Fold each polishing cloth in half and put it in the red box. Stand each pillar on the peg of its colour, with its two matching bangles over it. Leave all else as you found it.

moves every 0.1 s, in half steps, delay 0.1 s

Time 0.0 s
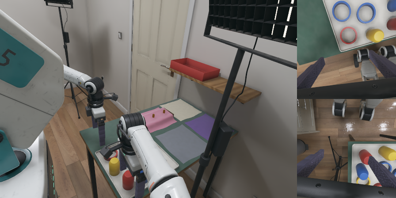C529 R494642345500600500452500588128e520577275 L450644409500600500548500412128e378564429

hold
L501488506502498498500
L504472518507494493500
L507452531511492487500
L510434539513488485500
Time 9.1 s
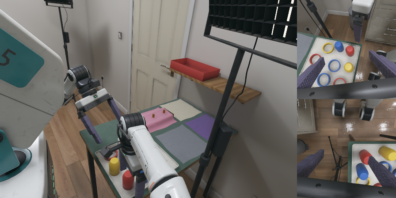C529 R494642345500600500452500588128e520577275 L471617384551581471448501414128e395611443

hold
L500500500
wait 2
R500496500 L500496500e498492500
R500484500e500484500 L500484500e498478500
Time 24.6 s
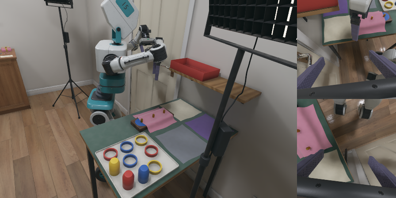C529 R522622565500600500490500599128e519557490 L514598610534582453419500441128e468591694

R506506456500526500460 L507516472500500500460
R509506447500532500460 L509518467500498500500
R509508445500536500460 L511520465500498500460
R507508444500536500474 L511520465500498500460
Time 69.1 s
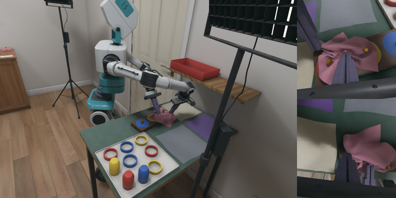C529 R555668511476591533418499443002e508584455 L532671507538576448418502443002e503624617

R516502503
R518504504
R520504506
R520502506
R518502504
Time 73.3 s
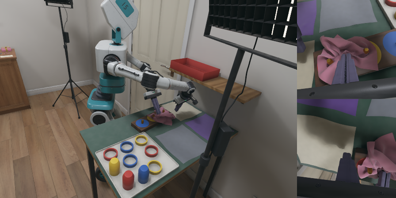C529 R565667517488590541419516443000e509586456 L533671507538576447418502443002e503624617

R497490486498500502540
R494476473494500503540
R490464459488502503540
R479460450486502503540
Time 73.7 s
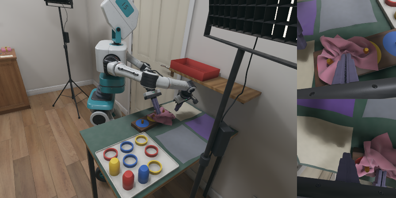C529 R564664515488591539419514443008e508584454 L533671507538576448418502443002e503624617

R461470446488500501540
R446486451490498501540
R440498454490498501521
R438502456490498501500
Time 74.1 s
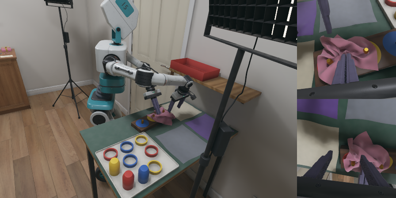C529 R555657504488594531419508442088e500579447 L533671507538576448418502443002e503624617

R436504458492498501500
R436504458492500499500
R438504458492500499500
R436504458492498501500
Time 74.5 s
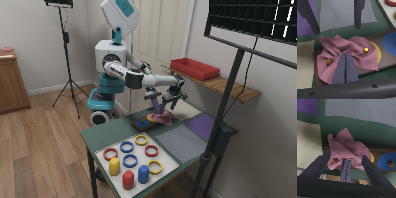C529 R541657495489597524419505442090e487580437 L532671507538576447418502443002e503624617

R438504458492498501500
R435506460492498501500
R435508464492498499500
R435512470490498499500
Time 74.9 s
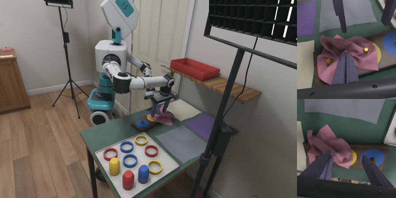C529 R526658486490598517420502441090e473583430 L532671507538576447418502443002e503624617

R434520478490500497500
R435530488490500495500
R446544493492500495500
R462556496494500497500
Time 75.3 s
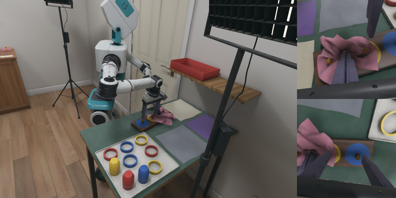C529 R511661482493599510420501440090e459588427 L532671507538576447418502443002e503624617

R482554498
R496540498
R502522498
hold
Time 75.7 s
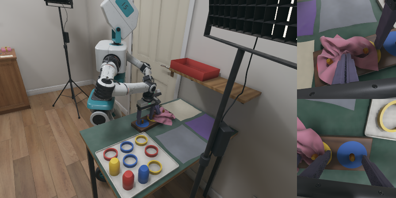C529 R506672482495600507420500440090e456589427 L532671507538576447418502443002e503624617

hold
R502502498
hold
hold
R504504496
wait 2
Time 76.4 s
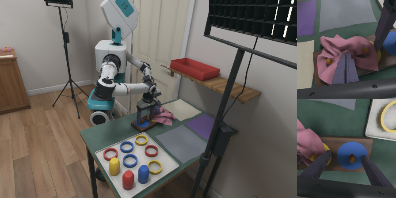C529 R506672481495600507420500440090e456589427 L532671507538576447418502443002e503624617

R502504498
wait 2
R502506498
R502512500
R502516500
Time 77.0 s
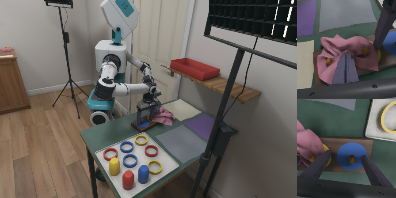C529 R506673481495600507420500440090e456589427 L532671507538576447418502443002e503624617

R502522500
R502526500
R502528500
hold
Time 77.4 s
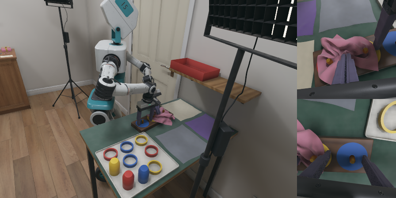C529 R506673481495600506420500440090e457588427 L532671507538576447418502443002e503624617

R500530500 L491554507
hold
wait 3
L491546509
L491538511
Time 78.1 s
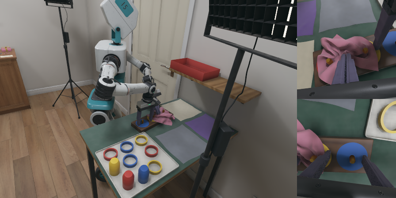C529 R506673481496600506420500440090e457588427 L532671507538576447418502443002e503624617

L491530513
L491520515
L493512515
L497504512
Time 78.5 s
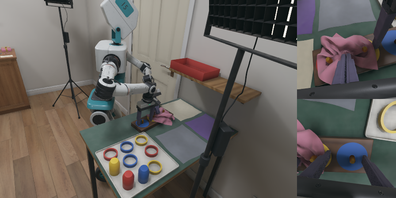C529 R506673481495600506420500440090e457589427 L531671508536578449418500443002e503624618

L499502506
hold
hold
hold
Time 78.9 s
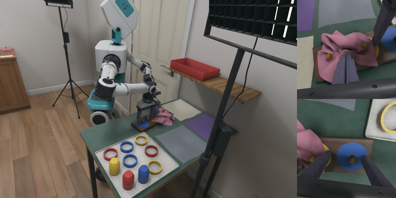C529 R506673481495600506420500440090e457589427 L530671510535580450418500443002e503623618

hold
L504504496
L506506497
hold
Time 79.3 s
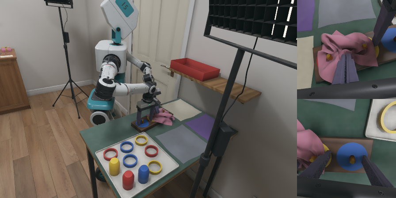C529 R506673481495600506420500440090e457588427 L530671510535580450418500443002e503623617

hold
L502502504500502500500
L503500512500504500500
L502498518500508502500
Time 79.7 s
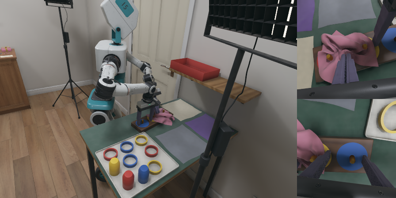C529 R506673481495600506420500440090e457588427 L530671510534579450417500444002e503623618

L500496522502510502500
L502494524502510500500
L502496524500510500500
L502500526500512502500
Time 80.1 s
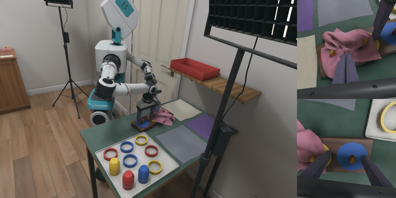C529 R506673481495600506420500440090e457588427 L530669516531580448413501450002e504622626

L502504526502514502500
L502508526502518500500
L504512526500518500500
L506516527500518500500
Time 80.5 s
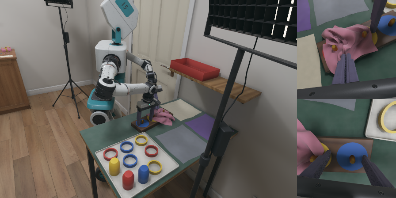C529 R506673481495600506420500440090e457588427 L530670521524579444408500461002e504621634

L507520529502518500500
L509520529504514500500
L512516527506508501500
hold
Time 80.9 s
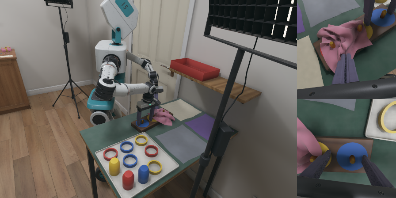C529 R506673481495600506420500440090e457588427 L529671524515578439403499474002e503621638

L514514521
hold
hold
L516512526510498499500
L515512530510500499500
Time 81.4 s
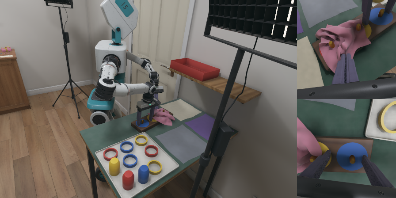C529 R506673481495600506420500440090e457588427 L529671524515578439403499475002e503621639

L517514534
L519514534510498501500
L519514532510498501500
hold
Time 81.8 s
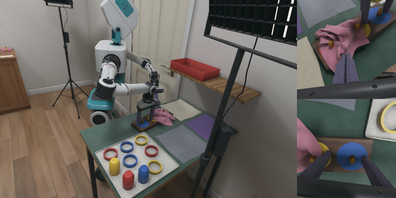C529 R506673481495600506420500440090e457588427 L529671525512577438402498478002e503620640

L519514532
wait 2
L521514534512496497500
L521516538512498497500
L522516540512498499500
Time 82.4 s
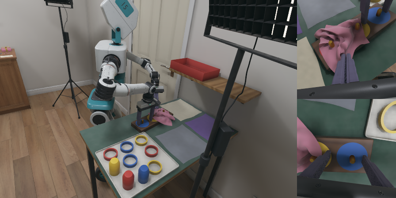C529 R506673481495600506420500440090e457588427 L529671525512577437402498479002e503620640

L521516538512498499500
hold
R495530491 L517514528
hold
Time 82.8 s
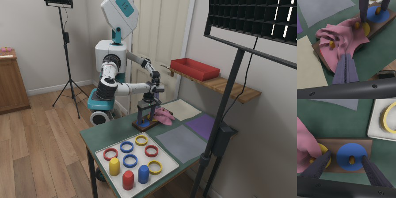C529 R507673482495600507420500440089e458588427 L529672527511577437402498481002e503620642

hold
L518514526510496499500
L517516528
L519516532510498499500
L519516534512500499500
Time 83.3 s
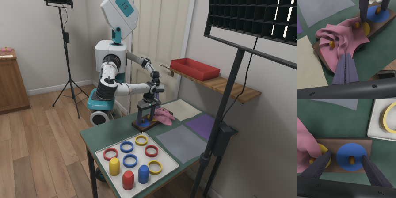C529 R507673482495600507420500440089e458588427 L529672527511577437402498481002e503620642

L521518536
L521518536
L521518536512496499500
hold
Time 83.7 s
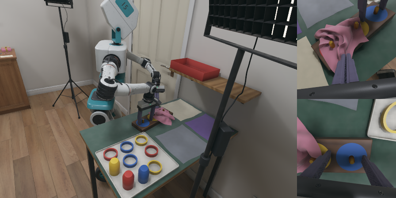C529 R507673482495600507420500440089e458588427 L529672527509577436401498483002e503620642

hold
hold
L521518538
L522520540514498497500
L524520542e505482513
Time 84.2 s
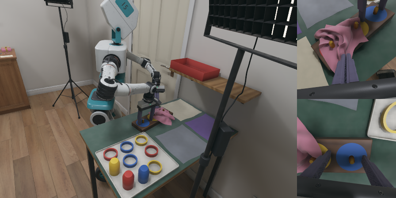C529 R507673482495600507420500440089e458588427 L529672528509576436401498484002e502620643

L524520544514498499500
hold
hold
hold
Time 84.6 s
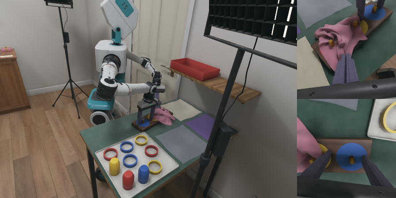C529 R507673482495600507420500440089e458588427 L530672529507576436401497487002e503619644

hold
L523516536
L522518540
L524518542514496497500
L524518544514498497500
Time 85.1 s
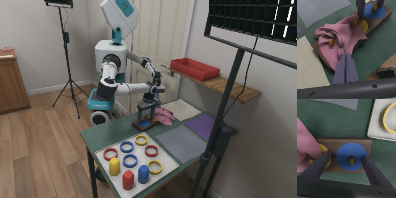C529 R507673482495600507420500440089e458588427 L530672529507576436401498487002e503619644

L526518547
hold
L526516543514494499500
L526516543
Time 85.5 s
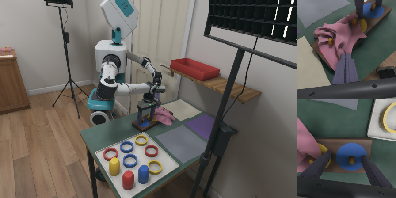C529 R507673482495600507420500440089e459588427 L530673530505576435401498489002e502619645

hold
hold
L526518547514494497500
L528518549
L529518551514496497500
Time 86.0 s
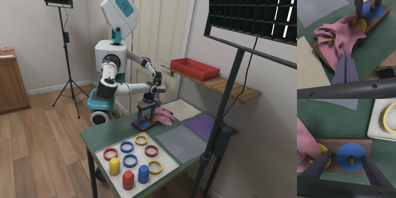C529 R507673482495600507420500440088e459588427 L530673530504576435400498491002e502619645

L523512538
R495532493
L519514530
hold
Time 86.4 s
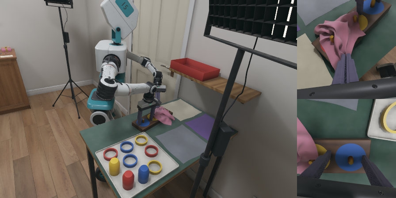C529 R507673482495600507420500440088e459588427 L531673533504577437400498491002e502619646

hold
L521516532512498499500
L523516534
L523516538510498499500
L522518540510498499500
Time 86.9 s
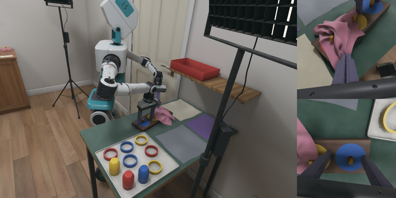C529 R507673482495600507420500440088e459588427 L531673533503577437400498493002e502619646

hold
hold
hold
L524518540
L526518545514496499500
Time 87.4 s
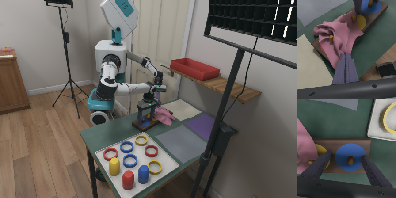C529 R507673482495600507420500440088e459588427 L531673534502576436400498495002e502619647

L526520547514498499500
L528520549
L528520547514496497500
L526520547
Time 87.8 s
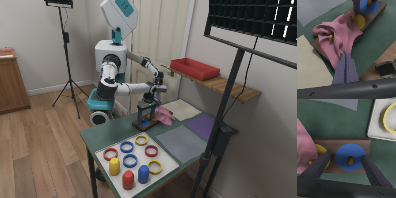C529 R507673482495600507420500440088e459588427 L531673534500576435400497497002e502619647

hold
hold
hold
L528520549
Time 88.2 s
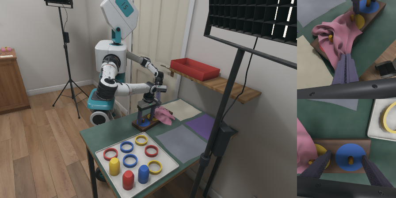C529 R507673482495600507420500440088e459588427 L531674534500576435400498498002e502619647

L529520553516496500500
L529522555
L529520555516496498500
L529520551
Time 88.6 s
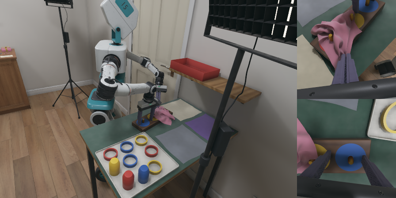C529 R507673482495600507420500440088e459588427 L531674535498576435400497499002e501619647

hold
L528520549
hold
hold
L529522551516494498500
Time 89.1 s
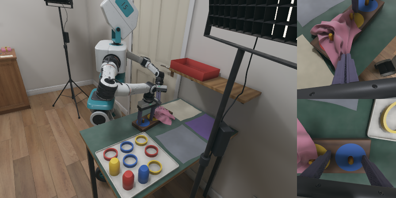C529 R507673482495600507420500440088e459588427 L531674536498576435400497500002e501619648

L529522555516496498500
L529522557
L529522555516496498500
hold
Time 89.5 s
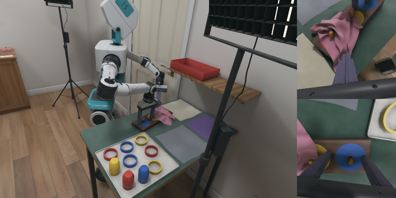C529 R507673482495600507420500440088e459588427 L534676542499579438400498499000e501619649

R495532493
R495532493 L503504494504500500500
L502502498500500500500 B500500500
hold
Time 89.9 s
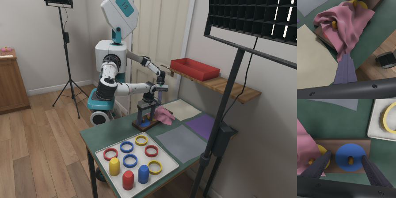C529 R507673482495600506420500440088e458588427 L535676544500580439400499499000e501618651

hold
R495532493
hold
L502502498502500500540
L500496496502494500540
L497488492500486500540
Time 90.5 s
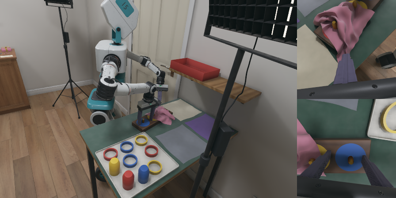C529 R507673482495600506420500440088e458588427 L535676544500580440400499499000e501618651

L495480491500478500540
L495474489502472500540
L493470487502468500500
L492470483500466500500
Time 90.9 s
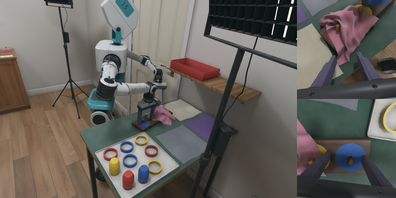C529 R507673482495600506420500440088e458588427 L533671543511580441402500481070e501616653

L492472483502466502500
L494476481502466502500
L496478480504466502500
L494482477504466504500
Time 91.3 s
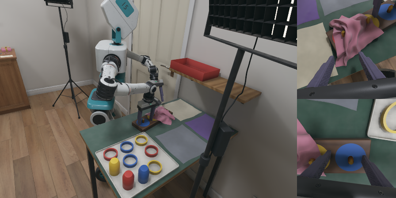C529 R507673482495600506420500440088e458588427 L531664540526581447410500456070e503616648

L496482476504466502500
L496484474504468502500e517494443
L496482474504468504500
L494484475504466504500
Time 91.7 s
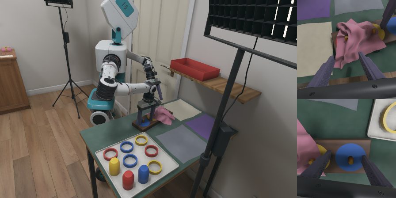C529 R507673482495600506420500440088e458588427 L530660535536582455422500437070e505616639

L496486480504472502500
L498490484504480500500
L499496490502488500500
hold
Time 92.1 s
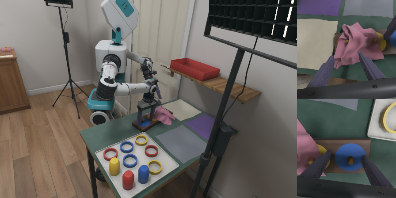C529 R507673482495600506420500440088e458588427 L529657531543584466438500422070e507615627

hold
L503506490502508502491
L503506484504518502500
L504506480506526503500
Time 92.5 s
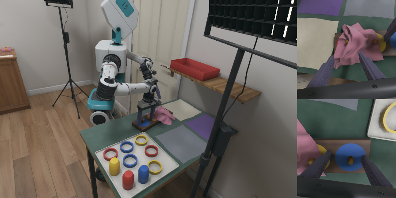C529 R507673482495600506420500440088e458588427 L529657531542584466437500422070e507615626

L504508478506532505500
L502508476504534504500
L502508476504534502493
L502510476506534503500
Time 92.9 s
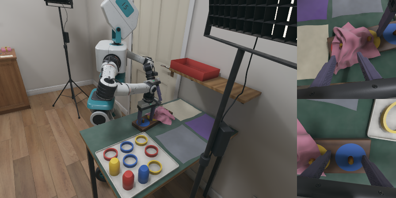C529 R507673482495600506420500440088e458588427 L529658527532586461421501438061e508613627

L502510476506534503500
L502508478506534503500
L502508478506534503500
L502508478506534503500
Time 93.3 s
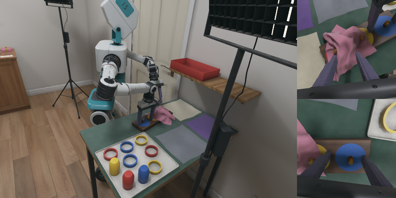C529 R507673482495600506420500440088e458588427 L529660522520588458408502461054e509611624

L504508478506532505500
L502508478506532505500
L502510480506534503500
L502516478504534500500
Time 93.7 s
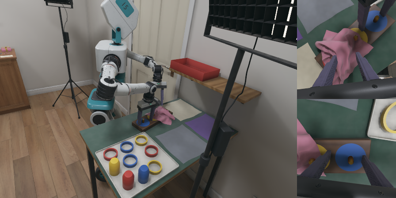C529 R507673482495600506420500440088e458588427 L529661517505591458401500489054e509609617

L502522474502532500500
L503534472502526500500
L504544476502520500500e493504467
L503542486500512500500
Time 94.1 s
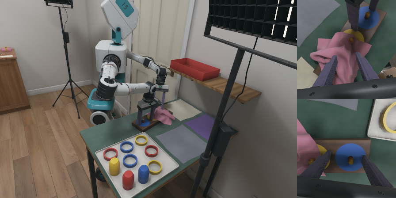C529 R507673482495600506420500440088e458588427 L529667512495591460401499511054e508609609

L505530494
L502518498
hold
hold
